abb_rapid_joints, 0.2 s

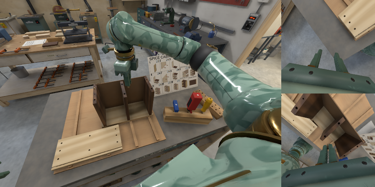R joints 86 37 -69 102 139 -138 69, 457 -179 1176, 2 -1 -100, 72 -69 2, 6. L joints 27 70 -38 121 77 -86 3, 428 359 1011, 40 0 -92, -84 -41 -36, 40. Torso joints 439. Base. Head -30 45. Camera 106 -41 1479, 61 -35 -71, -50 -87 0
T_ROB_R: MoveAbsJ [86.2,37.3,-68.9,102.1,139.1,-137.9,69.5], vmax, fine, tool0;
T_ROB_R: g_MoveTo 6.0;
T_ROB_L: MoveAbsJ [27.4,69.9,-37.7,120.8,77.2,-85.9,3.3], vmax, fine, tool0;
T_ROB_L: g_MoveTo 40.1;
Set_torso [439.0];
Set_base [0.0,0.0,0.0];
Set_head [-30.1,45.0];

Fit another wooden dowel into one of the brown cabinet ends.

T_ROB_R: MoveAbsJ [85.9,28.2,-70.3,95.3,134.9,-135.6,69.8], vmax, fine, tool0;
T_ROB_R: g_MoveTo 0.0;
T_ROB_L: MoveAbsJ [27.3,69.9,-37.8,120.7,77.1,-85.7,3.2], vmax, fine, tool0;
Set_head [-29.9,45.0];
